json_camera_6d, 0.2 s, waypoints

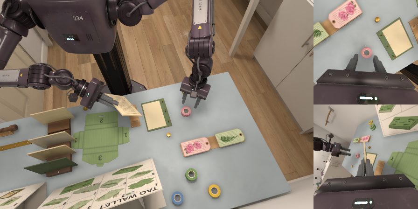R -170 -1 774, 85 44 29, -52 80 30, 3. L 148 -7 853, -8 63 78, -91 -36 19, 46. Base. Camera 849, -4 -47 -88
{"right": {"position": [-0.170, -0.001, 0.774], "rotation": [0.097, 0.405, -0.909, -0.516, 0.802, 0.302], "gripper": 0.003}, "left": {"position": [0.148, -0.007, 0.853], "rotation": [-0.397, 0.693, -0.602, -0.914, -0.359, 0.189], "gripper": 0.046}, "base": [0.000, 0.000, 0.000]}

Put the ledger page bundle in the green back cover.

{"right": {"position": [-0.075, 0.010, 0.827], "rotation": [-0.299, 0.631, -0.716, -0.405, 0.596, 0.694], "gripper": 0.000}, "left": {"position": [0.148, -0.007, 0.853], "rotation": [-0.397, 0.693, -0.602, -0.914, -0.359, 0.189], "gripper": 0.046}, "base": [0.001, 0.000, 0.000]}
